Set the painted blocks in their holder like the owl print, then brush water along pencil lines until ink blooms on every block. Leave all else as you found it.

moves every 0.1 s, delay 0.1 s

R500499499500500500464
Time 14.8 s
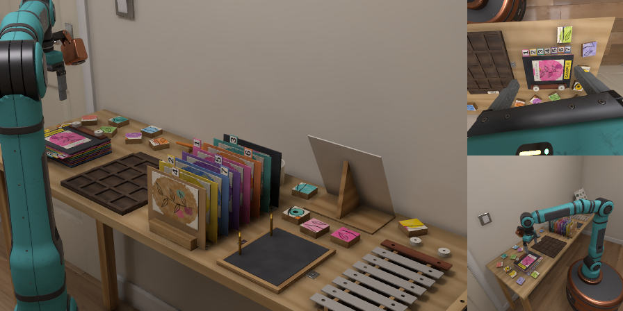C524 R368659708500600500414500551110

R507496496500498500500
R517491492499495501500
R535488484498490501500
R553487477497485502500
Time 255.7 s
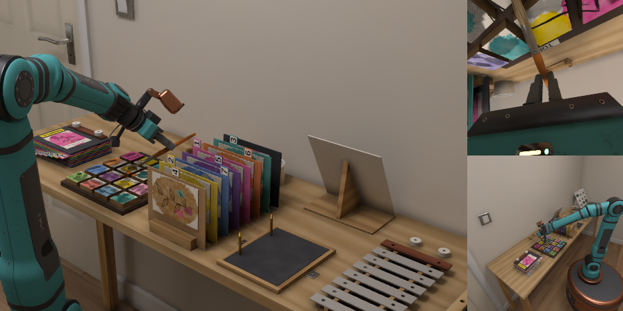C524 R456692694563569535452500588012

R503499483
R497498477501500499500
R492497473
R491497477
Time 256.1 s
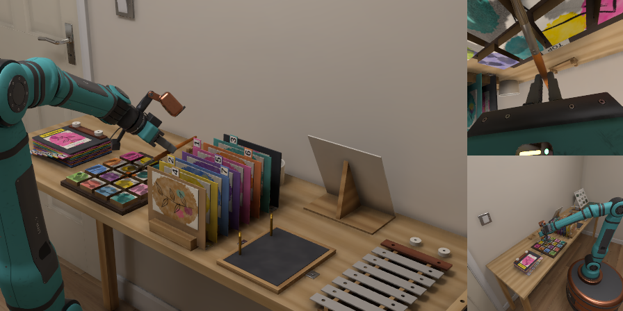C524 R456692688564569535452500588012

R494497486
hold
hold
hold
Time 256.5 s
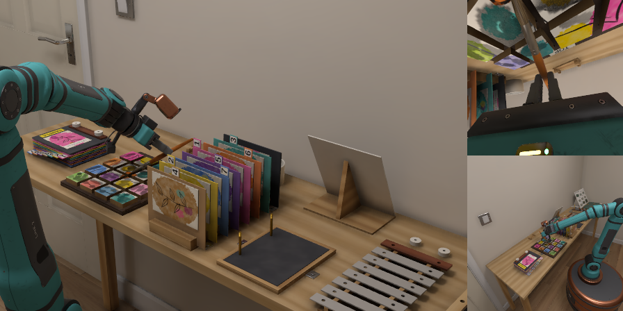C524 R454692684564568535452500588012

R494500488
R490501477
R491501474
R497500478
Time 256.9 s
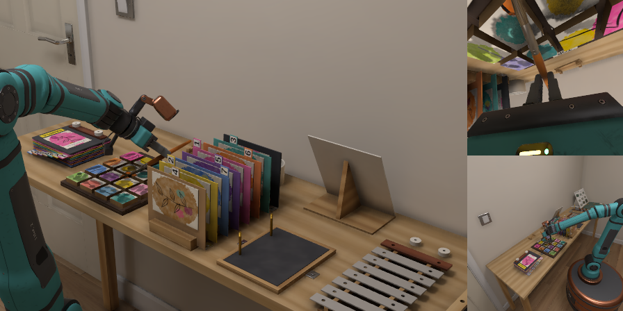C524 R453692680564568535452500588012

R503500485
R506500488
R507499488
R508499489
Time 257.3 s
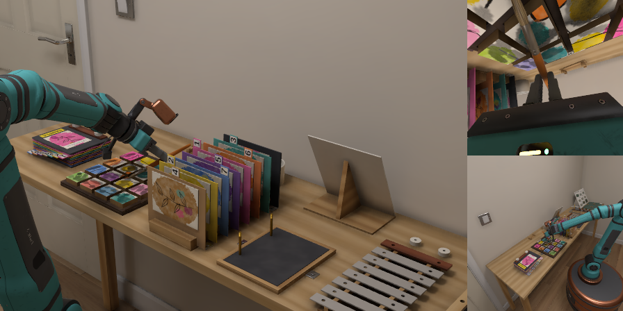C524 R453692675564568535452500588012

R509499490
R510499491
R511499491500500499500
R509499492
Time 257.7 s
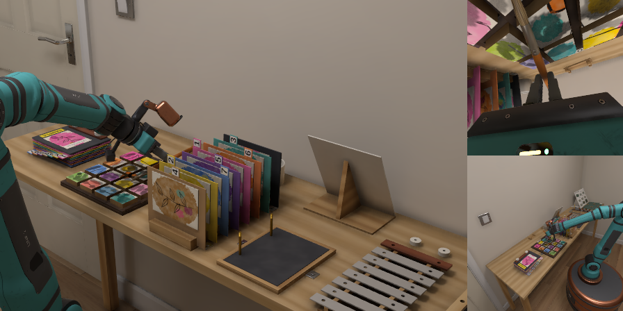C524 R456692672564568535452500588012

R498497497
R485497502501500499500
R474498505
R472500506
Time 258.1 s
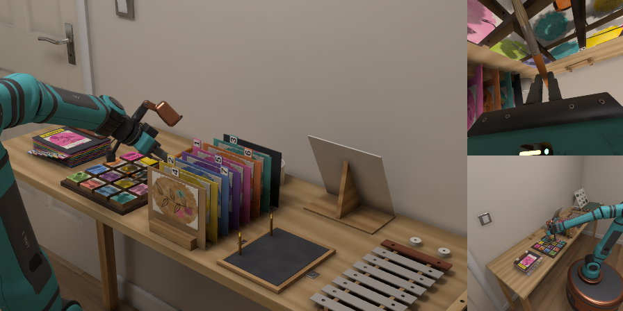C524 R455692671565567536452500588012

R482501501
R495500495500500500500
R505500490
R510499488
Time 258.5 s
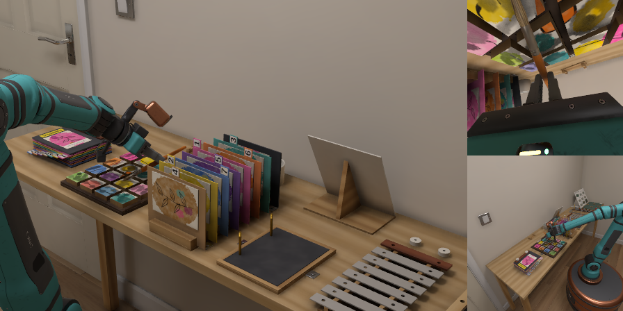C524 R450692671565567536452500588012

R511499488
R512499488500500499500
R511499488
R510498488
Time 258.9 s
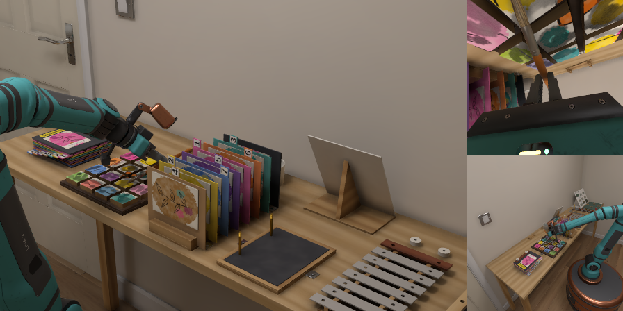C524 R454692668565567536452500588012

R503497494501500499500
R493496502
R480497513
R469498521
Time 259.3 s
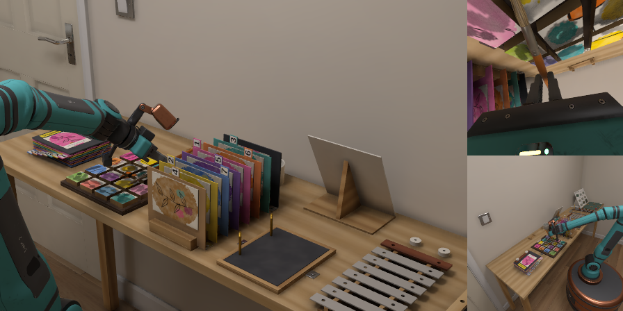C524 R454692666566566536452500588012

R460499527
R454499531500500500500
R453499531
R456500529
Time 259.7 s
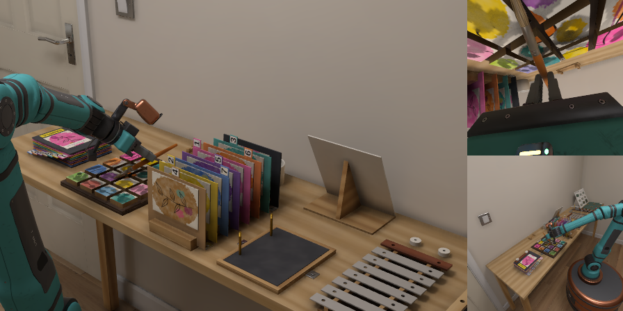C524 R442692675566566536452500588012

R465500523
R475502517
R489502513500500500500
R500501512
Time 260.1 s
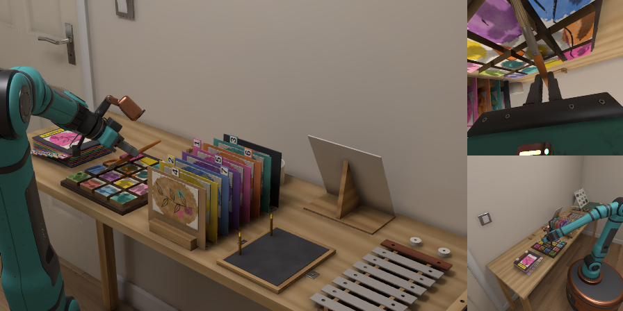C524 R431692683566566536452500588012

R506499512
R508499512
R508499513501500499500
R506499512
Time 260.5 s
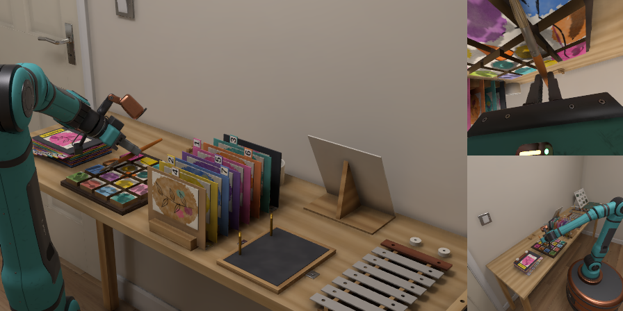C524 R432692687566566536452500588012

R497497506
R488496499
R487496495
hold
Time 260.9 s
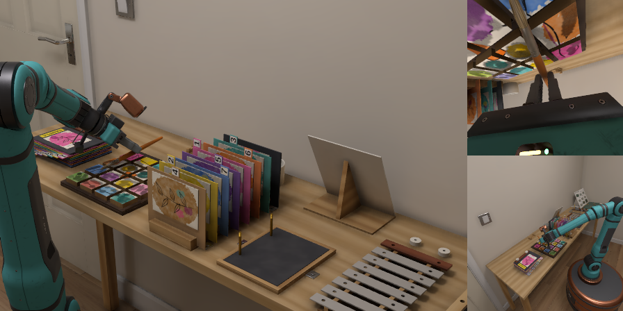C524 R431692689567565536452500588012

hold
R499499499
hold
hold
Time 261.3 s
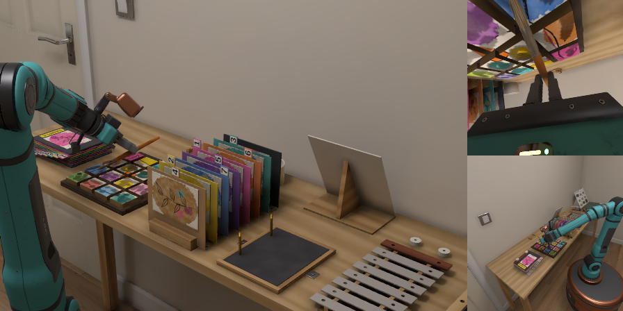C524 R430692688567565536452500588012

R492500496
R486501494
R488501496
R497501502
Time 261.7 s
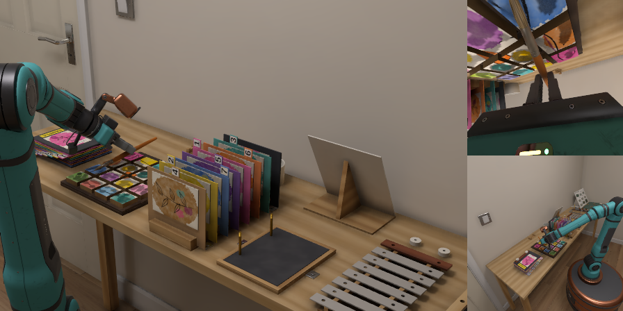C524 R427692687567565537452500588012

R506500506500500499500
R510500508
R512499507
R513499506
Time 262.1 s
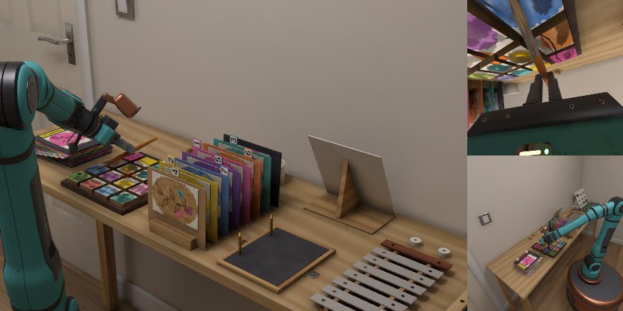C524 R429692689567565536452500588012

R513498506501500499500
R514498505
R513499506
R512499507
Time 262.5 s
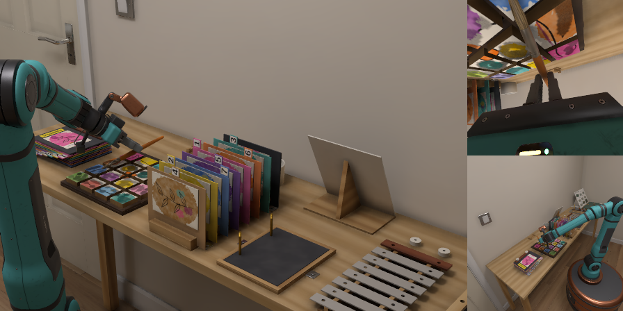C524 R433692691568564537452500588012

R509499509
R507499510
R505499512501500499500
R504499512
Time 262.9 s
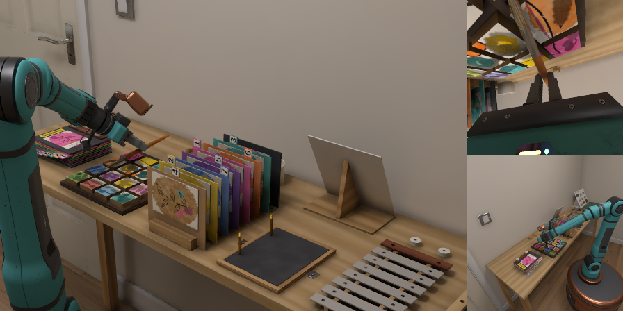C524 R436692695568564537452500588012

R505499513
R506498512
R507499512
R508499511
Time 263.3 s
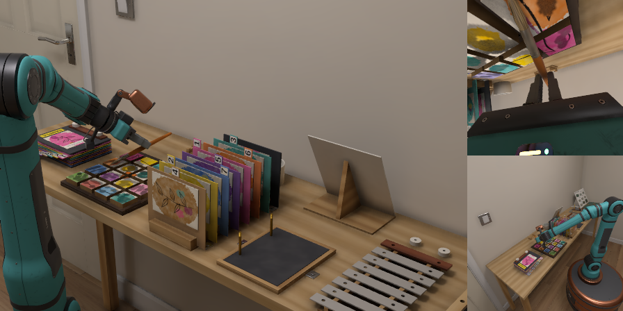C524 R438692699568563537452500588012

R509499511500500499500
R510498510
R510498510
R511499509501500499500
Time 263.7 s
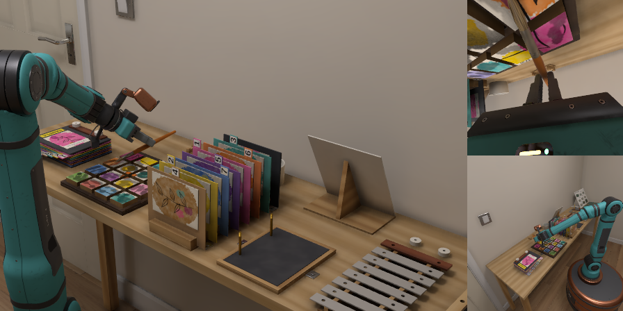C524 R441692703568563537452500588012

R511499508
R512499507
R512498507
R512499507
